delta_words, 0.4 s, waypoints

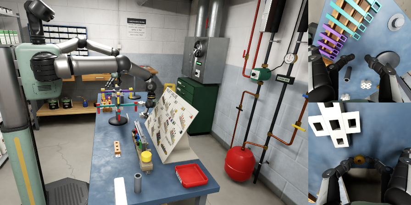R 9 546 1146, 6 99 -13, 93 -1 38, 25, tips 0 -23 144, 23 101 131, 0 20 146, -23 102 129. L -336 443 1605, 0 100 -1, 70 1 72, 24, tips 0 22 145, 23 -100 132, 0 -20 147, -23 -103 129. Base. Camera 564, 2 35 94, 100 -5 0

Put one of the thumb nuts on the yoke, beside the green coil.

R right 1 up 20 close 20t500522491i500490508m500468484r500491508 L near 1 tipaway 0 open 1t500501500i500496496m500500500r500500500 B500500500
